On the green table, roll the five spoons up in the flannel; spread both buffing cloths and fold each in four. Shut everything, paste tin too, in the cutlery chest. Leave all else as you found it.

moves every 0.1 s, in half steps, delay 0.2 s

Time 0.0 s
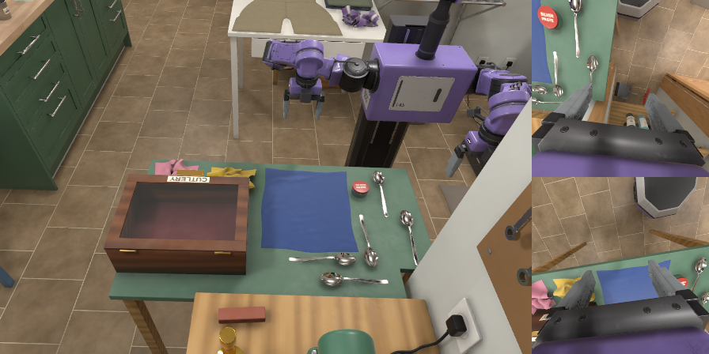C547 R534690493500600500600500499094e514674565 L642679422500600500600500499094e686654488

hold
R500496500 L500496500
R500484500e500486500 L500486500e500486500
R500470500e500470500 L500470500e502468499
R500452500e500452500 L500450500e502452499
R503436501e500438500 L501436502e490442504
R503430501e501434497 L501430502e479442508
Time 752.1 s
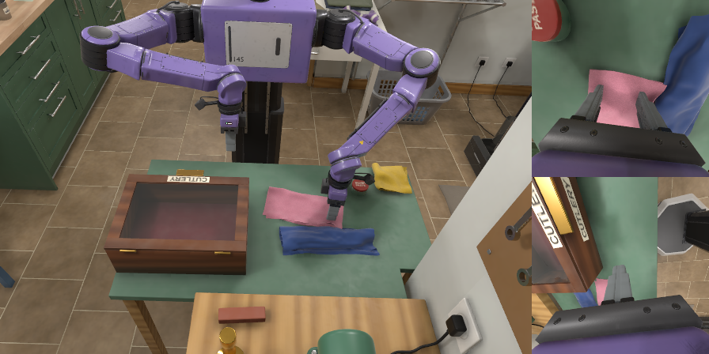C547 R479697460500599483500517599000e397623472 L558731429500600500486500401059e611635481

hold
L500504500
hold
L504502502500496500500
L511502502500492500500
L524502504500488500500
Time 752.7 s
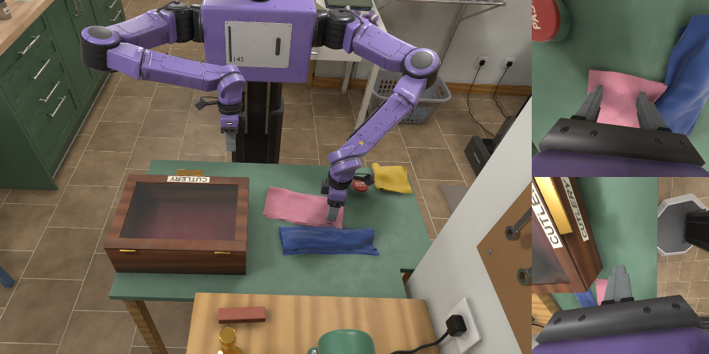C547 R479697460500599483500517599000e397623472 L558731429500600500486500401059e611635480

L535504504501482502500
L547504503501480502500
L552504503500480500500
L556504502502482499500
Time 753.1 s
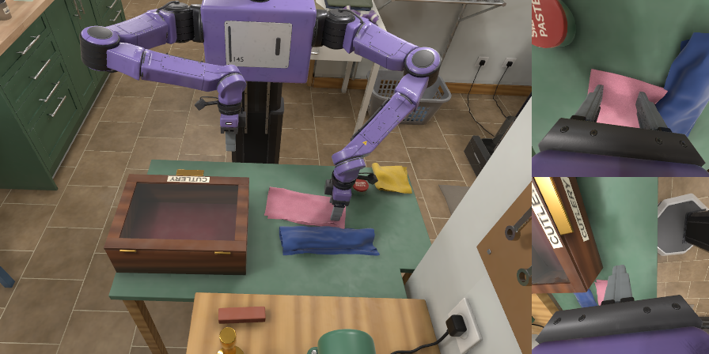C547 R479697460500599483500517599000e397623472 L563732430500600500495500400059e613635483

L558504501
L559502500502490499500
L559502500500492500500
L559502500500492500500
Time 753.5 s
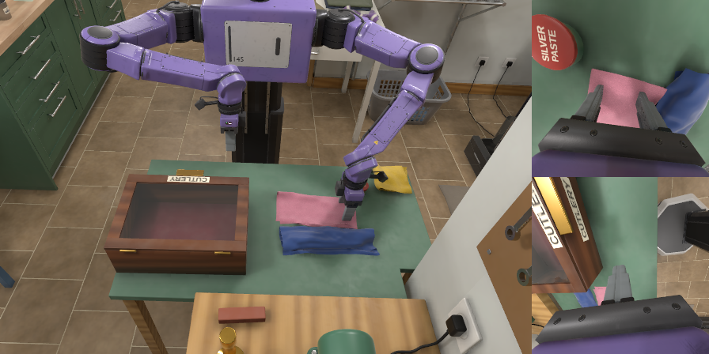C547 R478697460500599483500517599000e397623472 L571732430500600500502500400059e616634487

L558502498500494500500
L558502498500494500500
L557502500
L558502501
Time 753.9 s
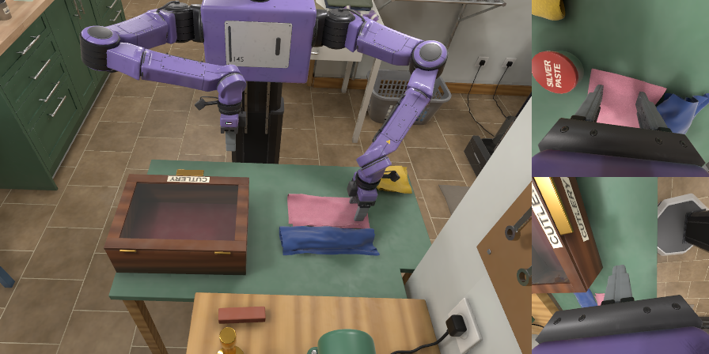C547 R479697460500599483500517599000e397623472 L581732430500600500506500400059e619634491

L558502501
L558502501
L559502500
L559502500502502499500
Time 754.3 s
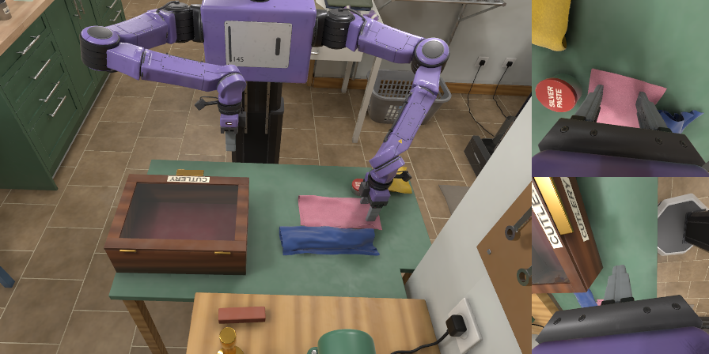C547 R479697460500599483500517599000e397623472 L589732430500600500507500400059e622634495

L559502500
L558502498
L557502500
L557502500
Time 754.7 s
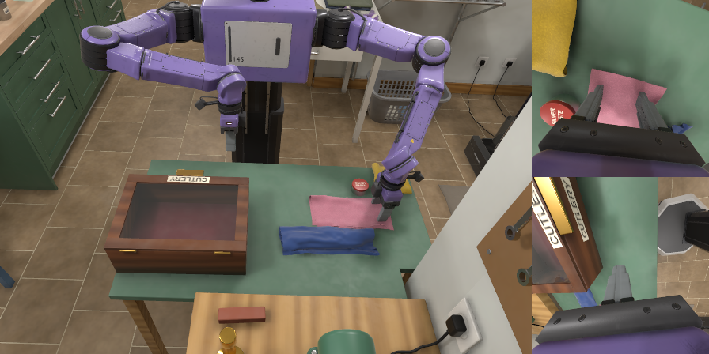C547 R479697460500599483500517599000e397623472 L599732430500600501507501400059e623634498

L558502501500502500500
L559502500
L559502500
L559502500500502500500
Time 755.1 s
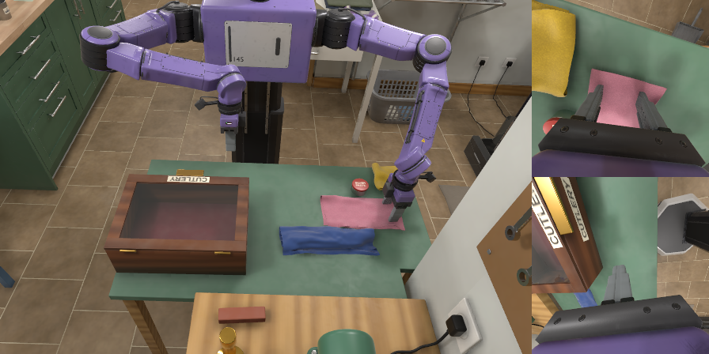C547 R479697460500599483500517599000e397623472 L607732430500600500506500400059e624634500

L557502500
L557502500
L557502500500502500500
L559502500500504500500
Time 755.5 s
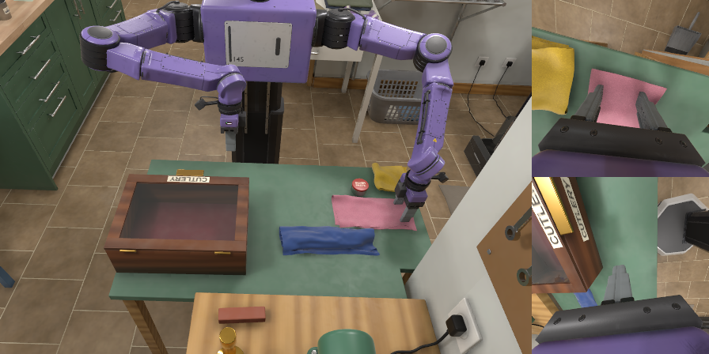C547 R479697460500599483500517599000e397623472 L616732430500600500505500400059e625634502

L559502500
L557502500
L552502500
L543502501502502499500
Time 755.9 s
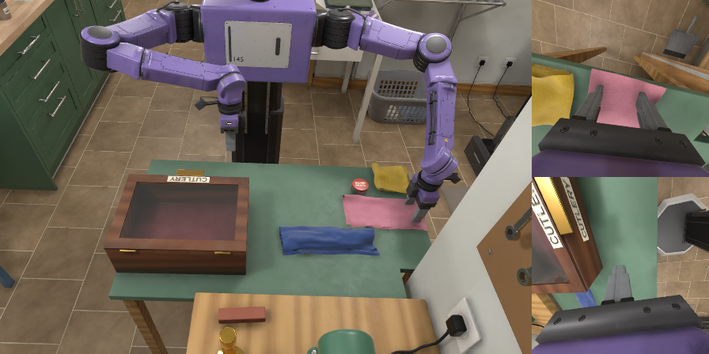C547 R479697460500599483500517599000e397623472 L625732430499600500503500400059e626635503

L536502501
L524502501
L514502500
hold
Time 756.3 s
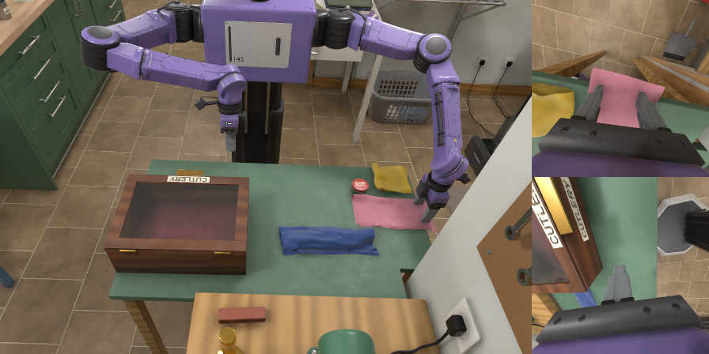C547 R479697460500599483500517599000e397623472 L632732430500600501503501400059e625635502

hold
hold
hold
hold
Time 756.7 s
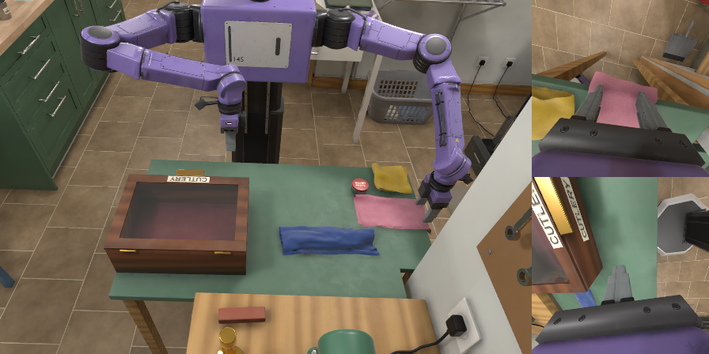C547 R479697460500599483500517599000e397623472 L632732430500600501502501400059e625635502

L502488499
L503476501498498501500
L504466500497492502500
L504462500497486507500
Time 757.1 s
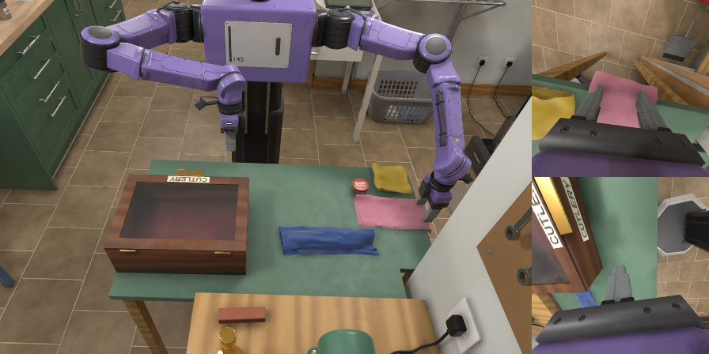C547 R479697460500599483500517599000e397623472 L633730430500600501503501400059e626635503

L504464500498476511500
L506470501496470517500
L507474500496464519500
L508478502496462519500
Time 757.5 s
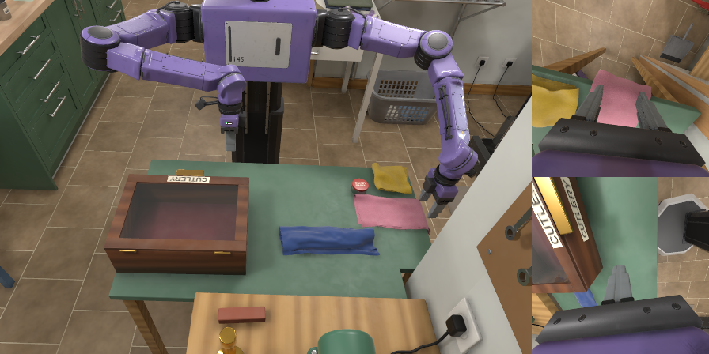C547 R479697460500599483500517599000e397623472 L633725430495600498513499401059e627634506

L508480502496462519500
L508484502496462519500
L508486502495462522500
L508488502495462522500
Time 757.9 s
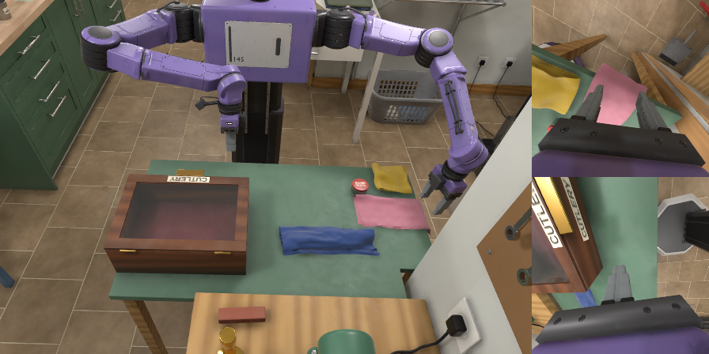C547 R479697460500599483500517599000e397623472 L635722430485599494534499406059e628633509

L510492501495462522500
L510494501497462521503
L507496500500464522500
L506496498504464521500
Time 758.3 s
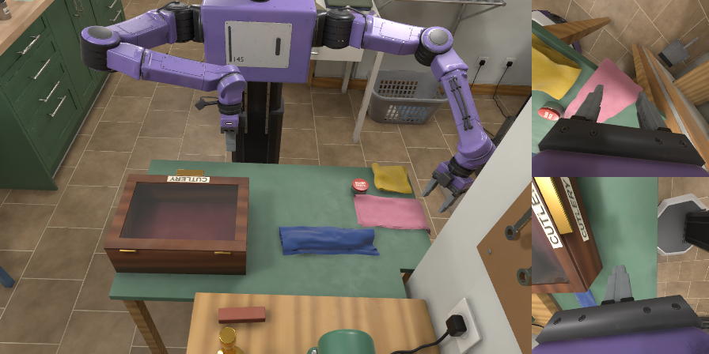C547 R479697460500599483500517599000e397623472 L636720430476596487552502415062e629634512

L506498498507464522500
L503500498510466522500
L503502501511466524500
L503502501511466524503
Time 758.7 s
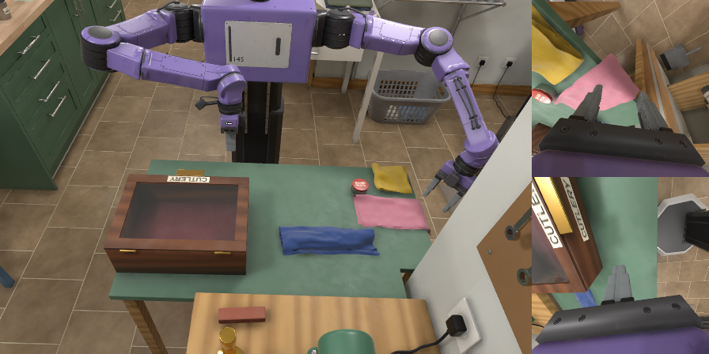C547 R479697460500599483500517599000e397623472 L637720430467593484567511427062e629634511

L504502500511466524500
L503502498512466523505
L503504498512466523500
L503504498512466523506
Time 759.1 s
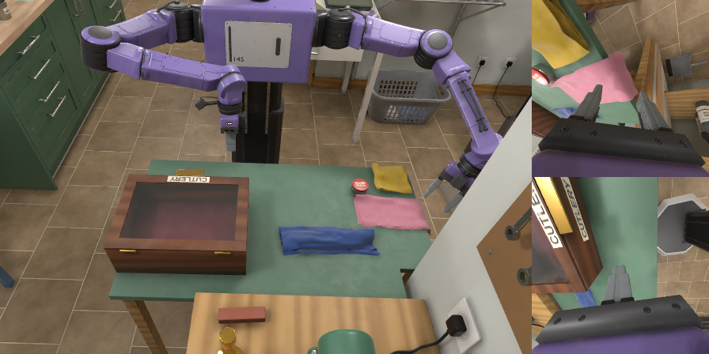C547 R479697460500599483500517599000e397623472 L638720430458589483577525442062e628635508

L503506498511466524500
L503506498511466524500
L503506498511464524500
L503506498511466524504
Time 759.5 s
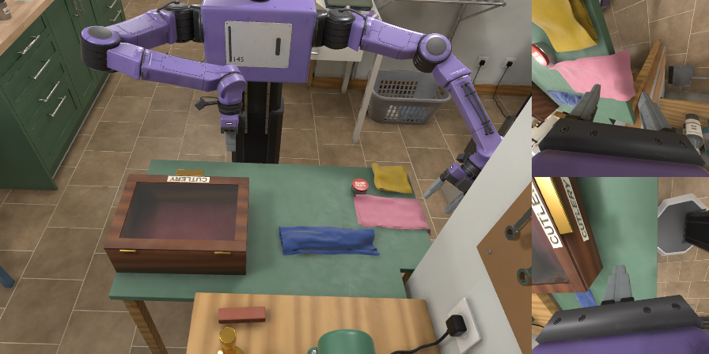C547 R479697460500599483500517599000e397623472 L638721430451584480583538459068e627637505

L506508498513466525500
L509512499513468525505
L511520498516470525500
L513528499519472526505
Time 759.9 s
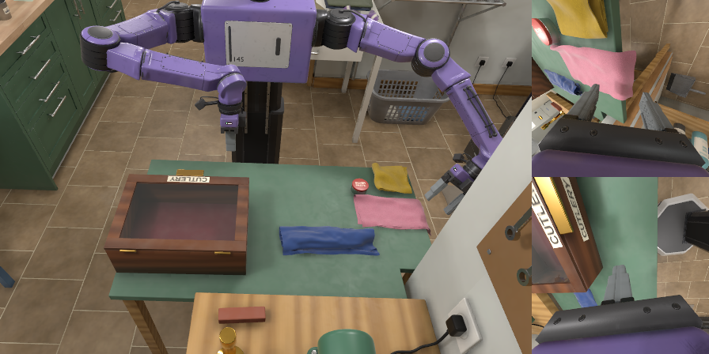C547 R479697460500599483500517599000e397623472 L639722430444579475583552478077e625640503

L511534498519476523500
L506534498515480519500e421616436
L498526501e430600454
Le452566473
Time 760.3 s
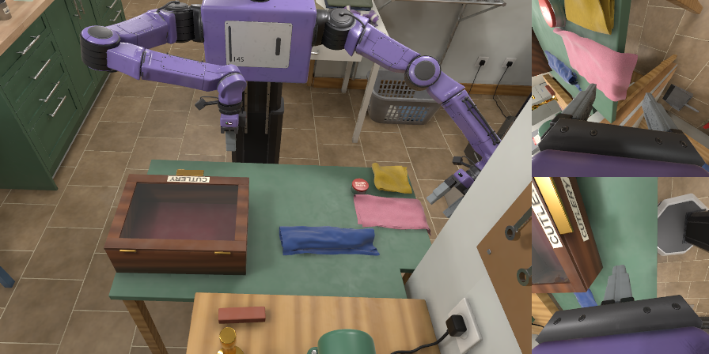C547 R479697460500599483500517599000e397623472 L641727429437574474577564495082e618652494

hold
hold
hold
hold
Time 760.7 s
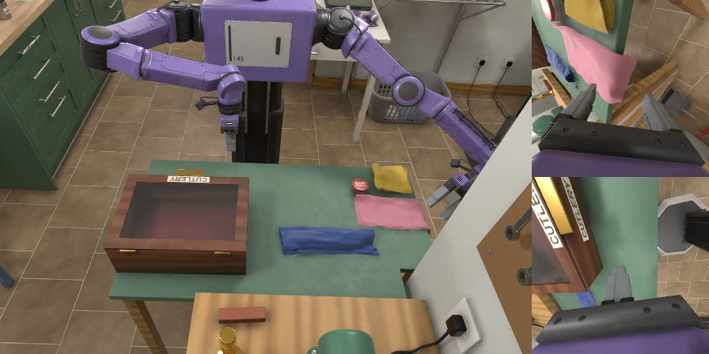C547 R479697460500599483500517599000e397623472 L641729430436572474575566498082e612660490

L500500500e495508496
Le487518491
Re498508501 Le485524491
Re498508501 L500500500e490520492
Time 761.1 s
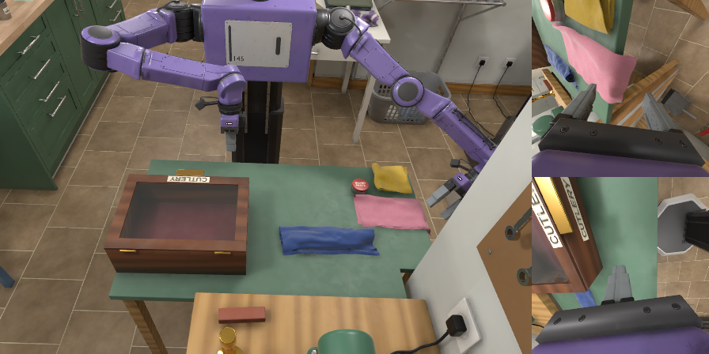C547 R479697460500599483500517599000e397623472 L641729430436572474575566498082e611661490

L500500500e497516495
Le501508497
Le500504496
Le501502497
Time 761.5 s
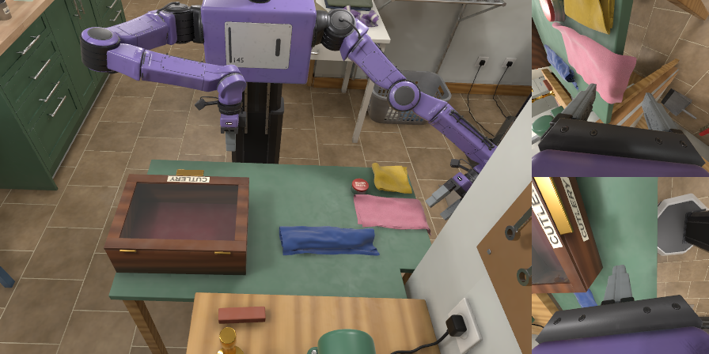C547 R479697460500599483500517599000e397624472 L641729429436572474575566498082e610664489

L500500500e503502498
hold
hold
hold
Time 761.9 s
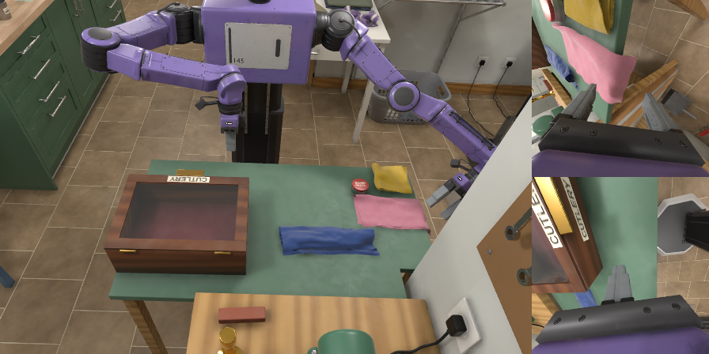C547 R479697460500599483500517599000e397624472 L641729429436572474575566498082e610664489

L502494499
L505486497503500501500
L510472494503498501500e531458508
L513460491503498501500e544436517
L513448494503498501500e549428525
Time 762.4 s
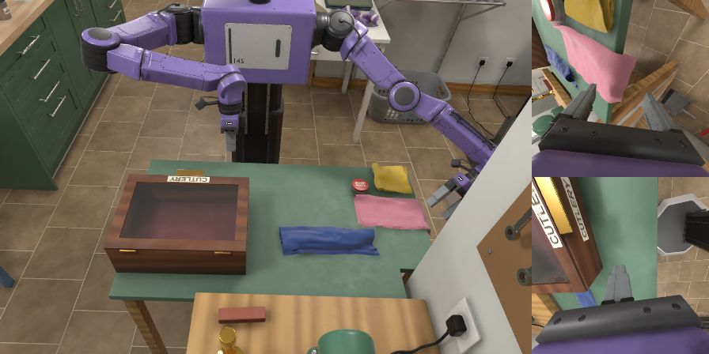C547 R479697460500599483500517599000e397624472 L641728429436573474575566498082e612661489

L508442497e554420539
L501440502
L493442504497502499500
L488450508
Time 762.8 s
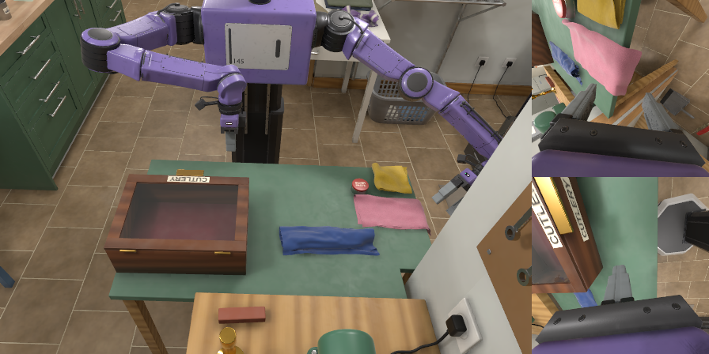C547 R479697460500599483500517599000e397624472 L643720428436573475575566500082e620649494

L487462509497502499500
L487474506497502499500
L490486504
hold
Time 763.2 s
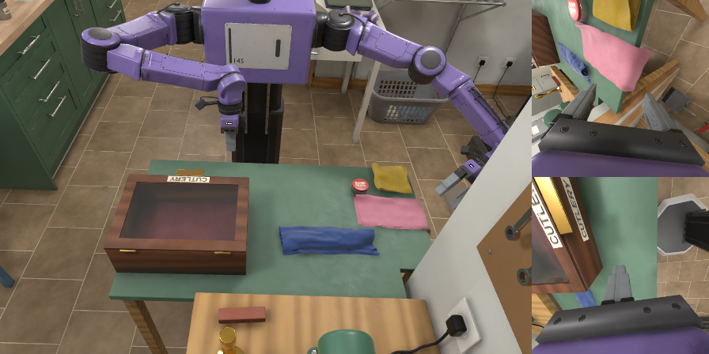C547 R479697460500599483500517599000e397624472 L642713429436573474575566499082e625641502

hold
hold
hold
hold
hold
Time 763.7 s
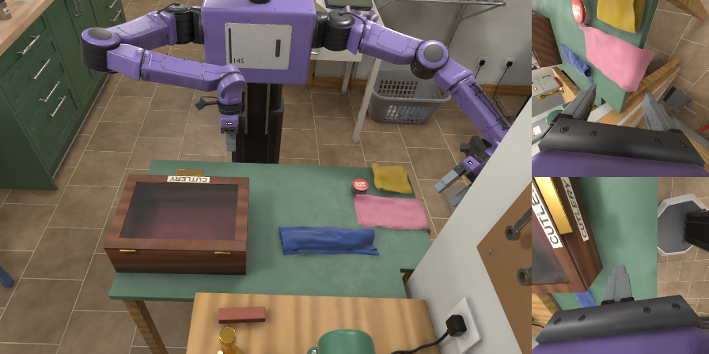C547 R479697460500599483500517599000e397624472 L641712429436573474575566498082e626640503

R500508500e500508500 L500508500e501508502
R500522500e500522500 L500522500e501524502
R500542500e502542499 L500542500e501542502
R500558500e502556499 L500558500e500558500
R500572500e502566499 L500570500e498566497
R500574500e502568499 L500572500e498568497
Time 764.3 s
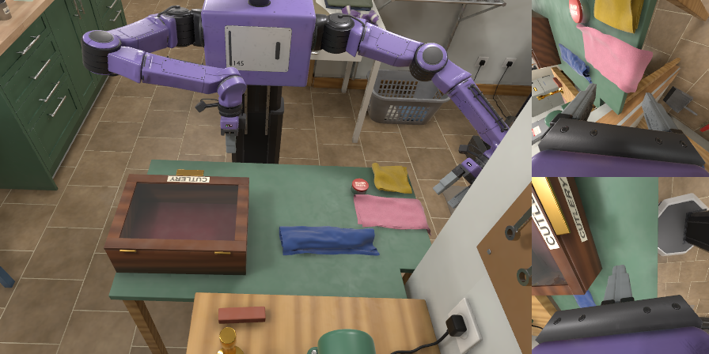C547 R479701460500599483500517599000e397629472 L641716429436573474576566498082e626646503

R500568500e502566499 L500568500e499566498
R500560500e500562500 L500560500e501562502
R498546501e498552501 L500546500e504552507
Re499532503 L500528500
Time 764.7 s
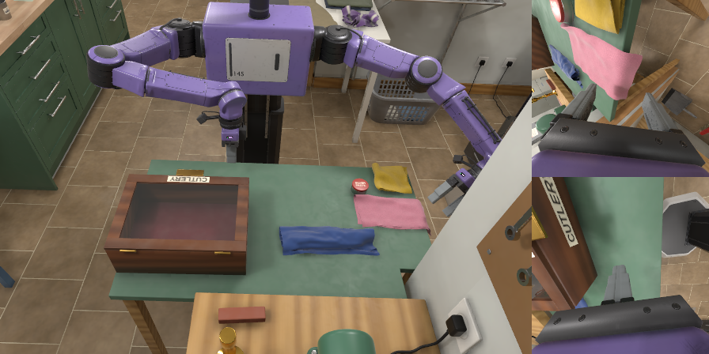C547 R479713460500599483500517599000e397640472 L641727429436572474575566498082e625656503

hold
hold
R500502500
hold
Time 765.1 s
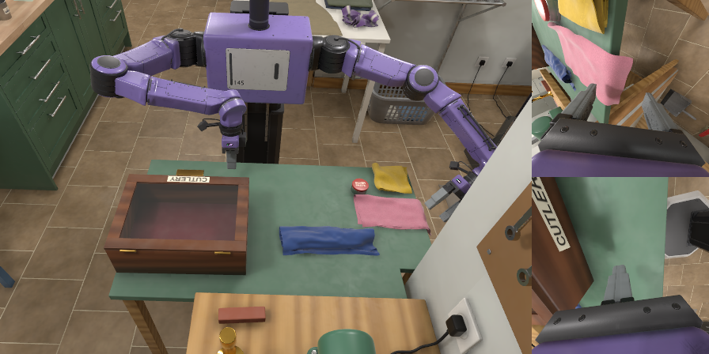C547 R479717460500599483500517599000e397643472 L641731429436572474575566498082e626661504

hold
L496506500503500501503
L488510500506502501508
L479516501508504502500
L471518499511506502503
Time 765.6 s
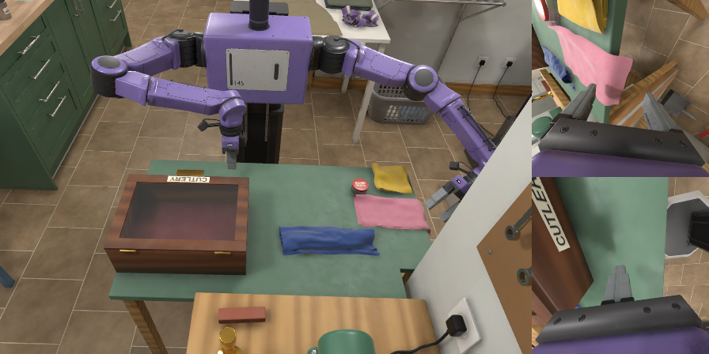C547 R479717460500599483500517599000e397644472 L641732429436573474575566498090e626661503

L465518501511506502500
L461516501
L456510502506504501500
L456506502
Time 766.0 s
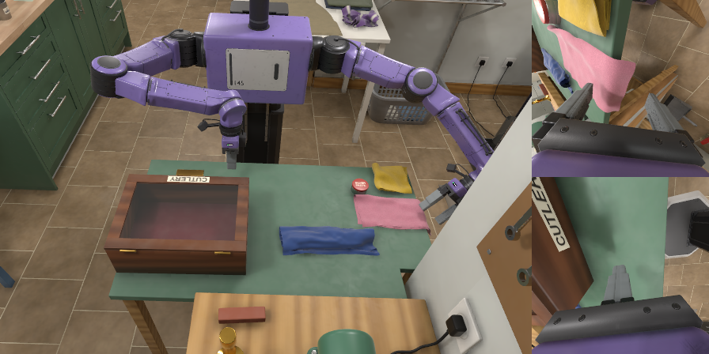C547 R479717460500599483500517599000e397644472 L636735429435573480575567500093e625661501

L458502501
L461500501
L467498500
L477498501
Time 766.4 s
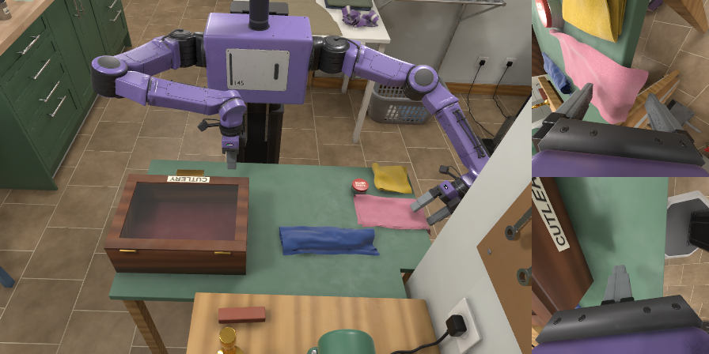C547 R479717460500599483500517599000e397644472 L629736429434573482574567500093e626659504

L486498500
hold
hold
hold
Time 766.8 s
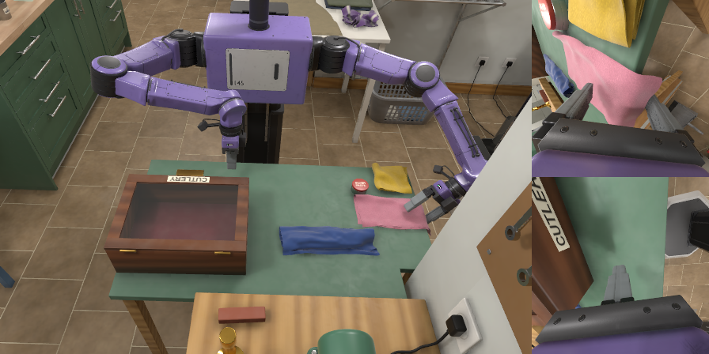C547 R479717460500599483500517599000e397644472 L626735429434573482574567500093e627659506

L503498501500500500496
L510494501500498500486
L517490501
L522486500500500500486
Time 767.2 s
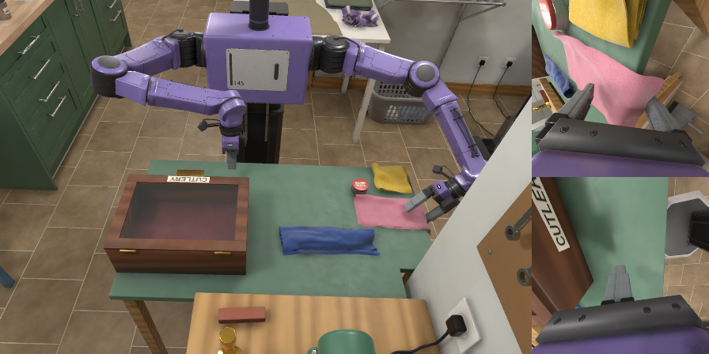C547 R479717460500599483500517599000e397644472 L626735429434573482574567500079e627659506

L524482501500500500500
L526478500500500500484
L522474500
L516474499500500500484
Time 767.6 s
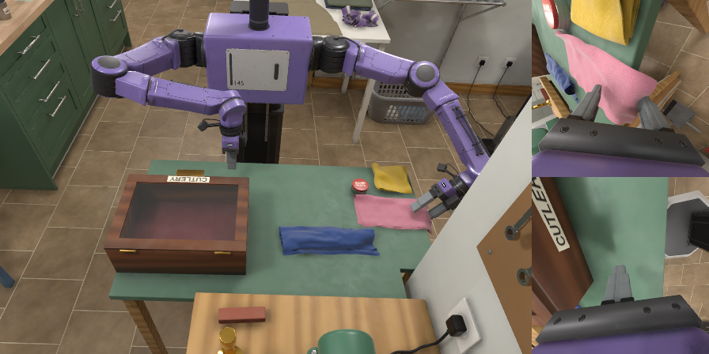C547 R479717460500599483500517599000e397644472 L630733430434573482574567500049e627658506

L507478500
L500482500
hold
hold
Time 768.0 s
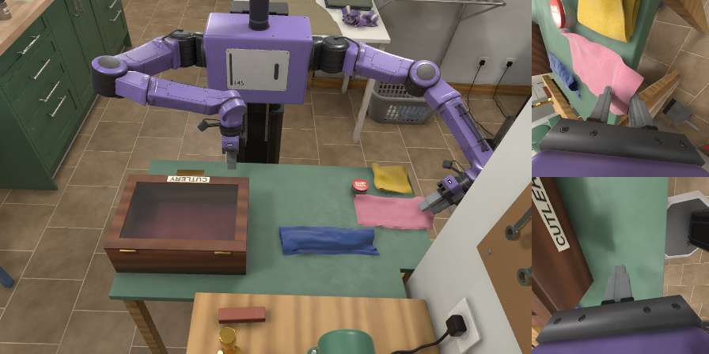C547 R479717460500599483500517599000e397644472 L632729430434573482574567501033e627658506

hold
hold
R497488499
R496474500
R491454501
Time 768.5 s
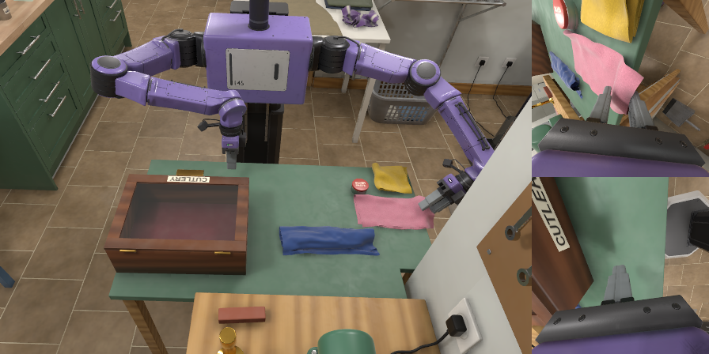C547 R479717460500599483500517599000e397643472 L631728429434573482574567500033e627657506

R489440502e485472517
R487428501e481466522
R486420500e486464523
R486418500e486456526
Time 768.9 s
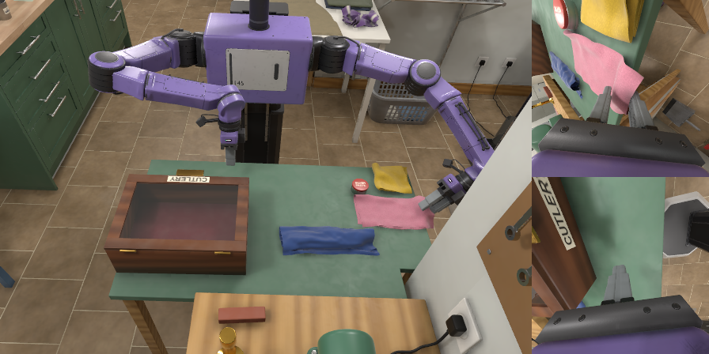C547 R477710460500599483500517599000e395639474 L631728430434573482574567500033e627657506

R486418500e484458527
R487422501498498501500e487462525
R488430500e491468523
R490442499e493474519
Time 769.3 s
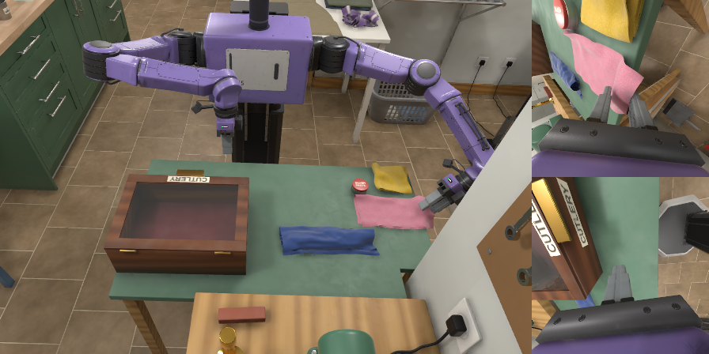C547 R475697460500598483500517598000e392633479 L631728430434573482574567500033e627657506

R493456500501500502500e494482513
R496472500e495488508
hold
hold
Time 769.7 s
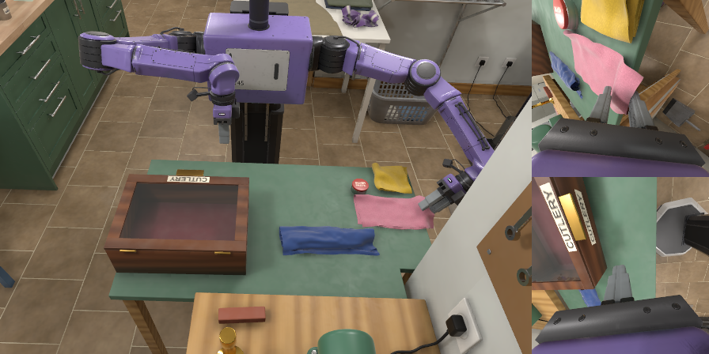C547 R474688460500598482499518598000e391629481 L631728430434573482574567500033e627657506

hold
hold
L498500501
L499500506 B502500500
L500500512 B505500500
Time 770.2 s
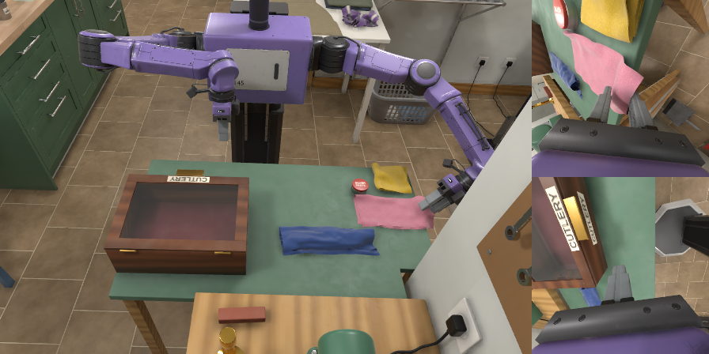C547 R474687460500598483499517598000e391629481 L631728430434573482574567500033e627657506

L500500519 B509500500
L501500523 B511500500
L499500529 B512500500
L500500533 B514500500
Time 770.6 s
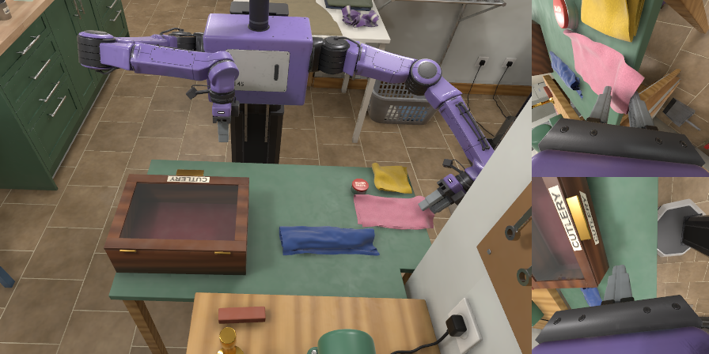C547 R474687457500598483499517598000e391629478 L631728429434573482574567500033e628657506

L501500539 B515500500
L500500540 B516500500
L500500540 B515500500
L500500540 B515500500
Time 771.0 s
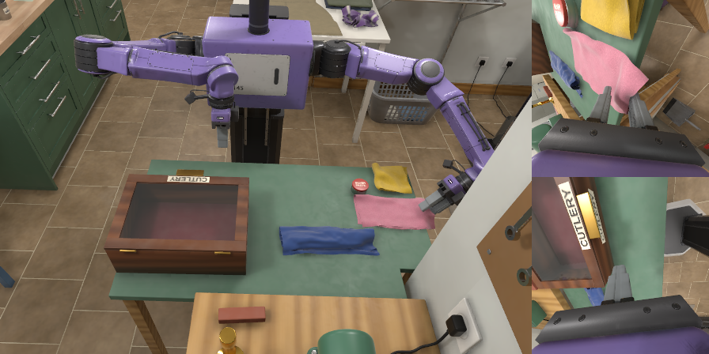C547 R473687451500598483500517598000e391629472 L631728428434573482574567501033e630657506

L500500538 B514500501
L501498535 B513500501
L499498529 B510500500
L499500524 B508500500
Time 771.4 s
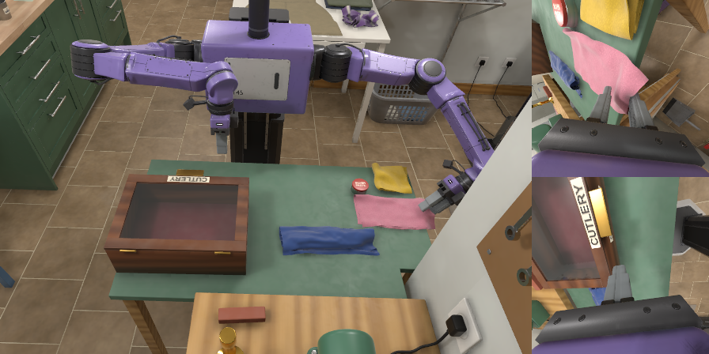C547 R474687445500598483499517598000e391629466 L631728429434573482574567501033e631657508

L499498517 B505500500
L500498512
hold
hold
